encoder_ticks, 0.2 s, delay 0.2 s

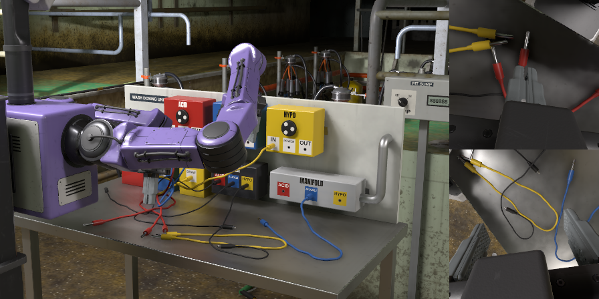R joints 153 88 55 111 -18 -136 10, 399 -397 276, 8 19 -98, 94 -35 0, 94. L joints 90 -6 88 84 -42 -100 -44, 328 -164 92, -29 -9 -95, -29 96 0, 3. Torso joints 670. Base. Camera -1005 -1207 610, 84 50 -22, 52 -86 0
3792,3051,2676,3306,1847,498,2157,94,3066,1984,3051,3001,1568,905,1546,3,670,0,0,2048

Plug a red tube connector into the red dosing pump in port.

3794,3051,2678,3306,1852,494,2161,94,2931,1981,3051,2894,1627,920,1416,28,668,0,0,2048
